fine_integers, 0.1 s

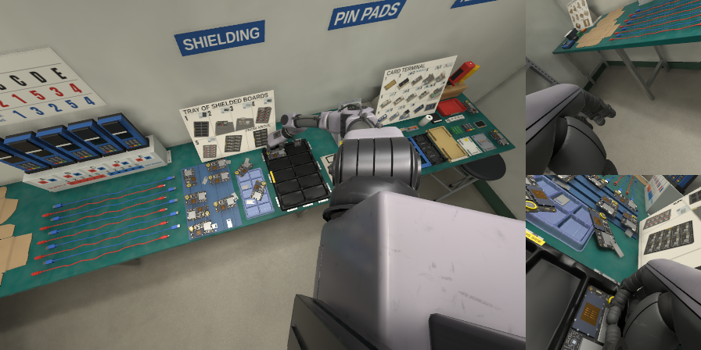R 247 -601 9, 0 0 -100, 93 36 0, 0, tips 15 36 109, 21 50 110, 5 44 74, -11 40 66, -27 38 59. L 299 360 194, 0 0 -100, -100 0 0, 96, tips 15 12 123, 26 -105 124, 5 -106 125, -16 -106 122, -40 -102 103. Base. Head -76 66. Camera 174 -58 900, 10 -40 -91, -97 -24 0
24652,-60086,901,-17794,-25872,23,0,1537,3638,10880,2113,5030,10980,500,4387,7412,-1132,4020,6585,-2704,3758,5937,29928,35952,19387,22220,-22201,3,9600,1503,1202,12307,2592,-10545,12443,500,-10622,12529,-1612,-10634,12168,-3973,-10203,10318,0,0,0,-13261,11485

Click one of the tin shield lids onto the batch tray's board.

24627,-59989,501,-17793,-25871,23,53,1537,4138,10880,2060,5024,10975,500,4389,7423,-1134,4022,6573,-2706,3759,5923,29927,35952,19386,22219,-22202,3,9600,1500,1198,12309,2592,-10543,12444,500,-10620,12530,-1612,-10634,12168,-3972,-10202,10318,-2,7,0,-13250,11484
